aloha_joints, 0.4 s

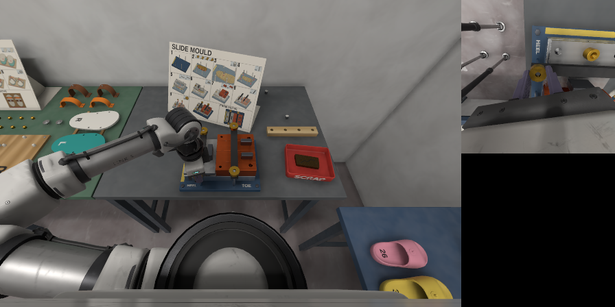R joints -90 99 93 140 -93 -81 24, 536 106 80, 0 0 -100, 96 28 0, 31. Torso joints 642. Base. Head 0 54. Camera 243 0 604, 58 0 -81, 0 -100 0
[-1.563, 1.720, 1.623, 2.440, -1.627, -1.420, 0.421, 0.28, 0.642, 0.000, 0.000, 0.000, 0.001, 0.949]

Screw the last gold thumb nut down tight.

[-1.561, 1.701, 1.618, 2.441, -1.614, -1.443, 1.355, 0.00, 0.643, 0.000, 0.000, 0.000, -0.001, 0.948]
